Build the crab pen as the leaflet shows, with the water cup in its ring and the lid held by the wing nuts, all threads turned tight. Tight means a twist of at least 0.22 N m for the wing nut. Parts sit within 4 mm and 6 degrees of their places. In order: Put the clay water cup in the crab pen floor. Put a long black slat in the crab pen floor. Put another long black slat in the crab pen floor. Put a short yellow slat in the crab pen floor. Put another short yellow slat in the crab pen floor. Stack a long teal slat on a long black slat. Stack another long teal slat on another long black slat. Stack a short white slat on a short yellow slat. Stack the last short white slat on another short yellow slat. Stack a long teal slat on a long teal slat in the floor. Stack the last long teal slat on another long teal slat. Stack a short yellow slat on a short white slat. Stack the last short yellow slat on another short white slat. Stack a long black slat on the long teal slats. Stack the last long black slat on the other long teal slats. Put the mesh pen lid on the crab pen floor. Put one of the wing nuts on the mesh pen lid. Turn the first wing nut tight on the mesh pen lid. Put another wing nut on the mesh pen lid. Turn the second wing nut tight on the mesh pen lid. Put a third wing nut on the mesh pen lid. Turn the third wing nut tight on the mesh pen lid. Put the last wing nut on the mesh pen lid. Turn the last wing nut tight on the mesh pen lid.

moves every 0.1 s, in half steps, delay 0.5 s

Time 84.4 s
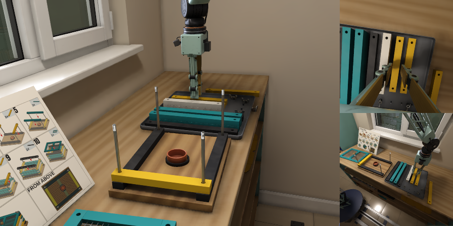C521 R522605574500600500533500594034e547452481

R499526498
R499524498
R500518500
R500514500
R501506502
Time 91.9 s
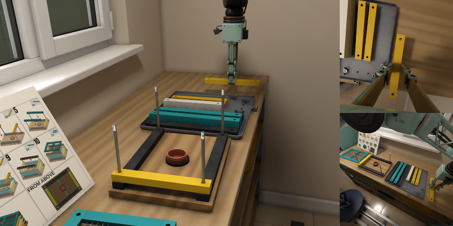C521 R565598605499600501531499595029e574474494

R455452406
R455452406
R454452404
R454452404
R454452404
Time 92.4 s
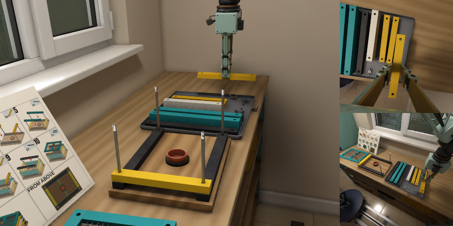C521 R554586582500600503531497595029e567440480

R457452405
R454454404493498499500
R454458404
R453462403
R453468403
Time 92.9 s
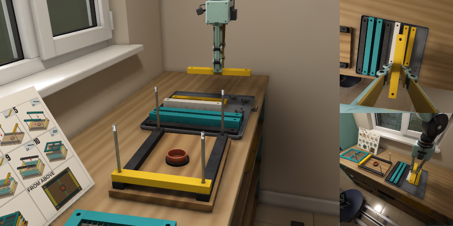C521 R541572554500600503531498595029e559412460

R451472399
R451480399
R450486397496498500500
R451494399
R452498401
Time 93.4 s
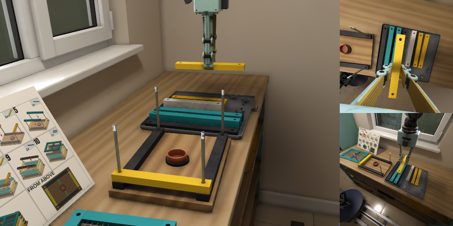C521 R530562531500600502530498595029e555398445

R457504414
R466510432
R478520459
R489530483496500502500
R495530498
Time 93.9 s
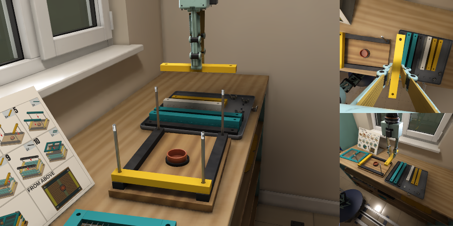C521 R517557501501600502529498596029e547384425

R498520501
R500508500
hold
hold
R500500500
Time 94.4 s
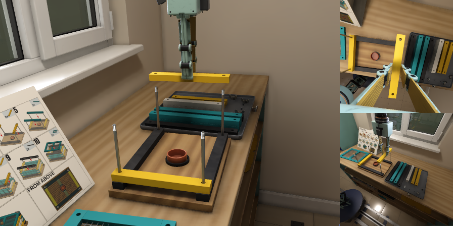C521 R511561488500600501529499596029e543384422

hold
hold
hold
R500502500
R500506500
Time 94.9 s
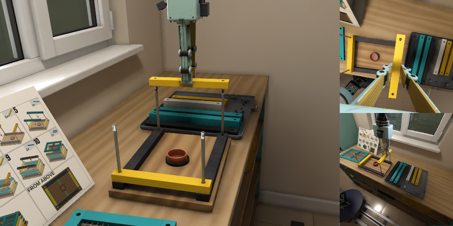C521 R510564488500600500529500596029e542385424

R500510500
R500510500
R502512499
R502510499503500501500
R502510499506500503500
R503508496507500505500
R503510496505500504500
R502512499502500504500
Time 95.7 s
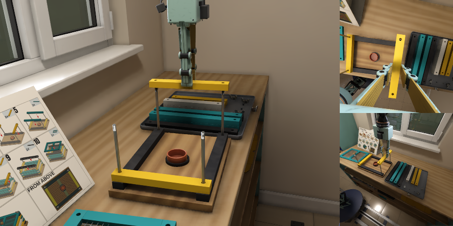C521 R510566488500600500529500596029e542386425

R501510502
R500508500
R500508500498500496500
R498508501497500495500
R499508503495500496500
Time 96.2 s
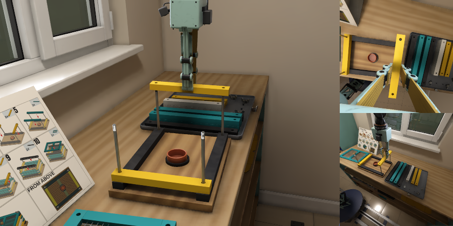C521 R511569488497600504529497596029e542386425

R499504503495500498500
hold
hold
hold
hold
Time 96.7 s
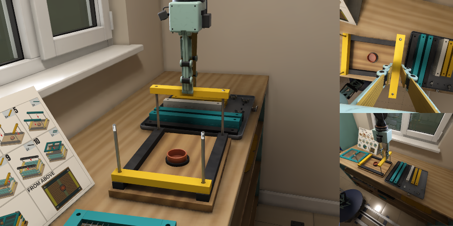C521 R511571488499600503529498596029e541388428

R500514500
R500530500
R498558501
R500578500
R500596500500500500500
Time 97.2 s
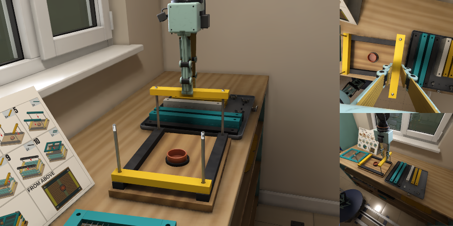C521 R511572488500600501529500596029e540389429

R500596500
R500580500
R500560500
R502534499
R502518499
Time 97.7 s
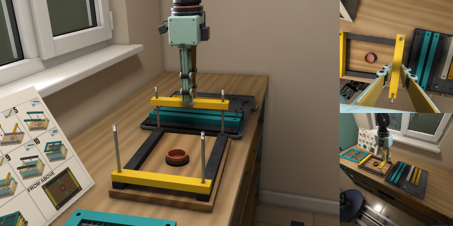C521 R510583488500600500529500596029e537396436

R500508500
R500504500500500500510
R500502500500500500509
hold
hold
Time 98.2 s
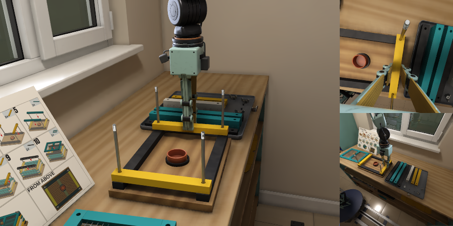C521 R510602488500600501529499596029e531409447

hold
hold
R500488500
R500472500
R499446498
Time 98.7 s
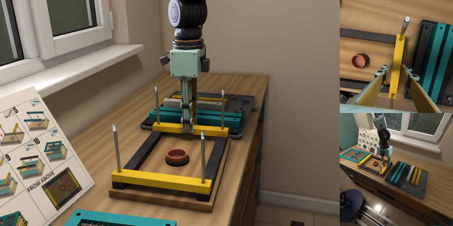C521 R510603488500600500529500596038e531410448

R500426500
R500410500
R500402500
R500400500
R500402500
R500408500
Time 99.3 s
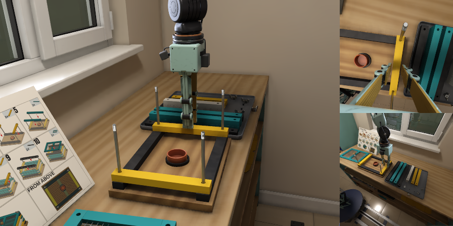C521 R510597488500600500529500596038e533405444

R498418501
R500438500
R500462500
R500484500
hold
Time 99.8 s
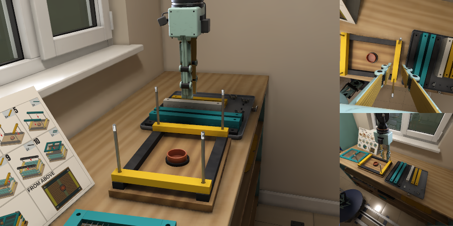C521 R511572488499600501529499596038e540389429

hold
hold
hold
B499504500
B493514500
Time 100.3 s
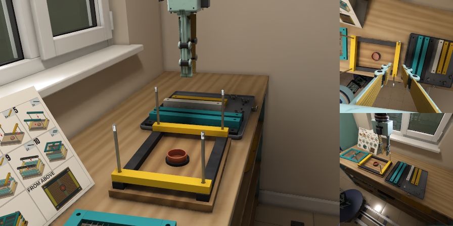C521 R511558488500600500529500596038e544382421

B484527500
B480535500
B482534501
R499502503 B489521501
hold
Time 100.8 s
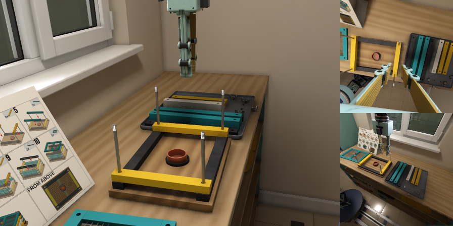C521 R510558488500600500529500596038e544382421

hold
hold
hold
hold
hold
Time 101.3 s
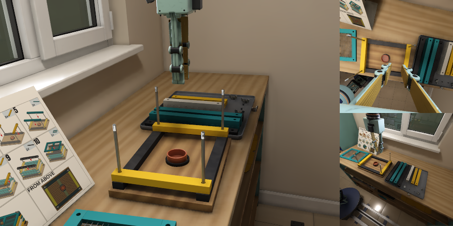C521 R504558472500600501529499596038e538382404

R505500513
R511504530
R523516556500502500500
R532528573
R536542585500502500500
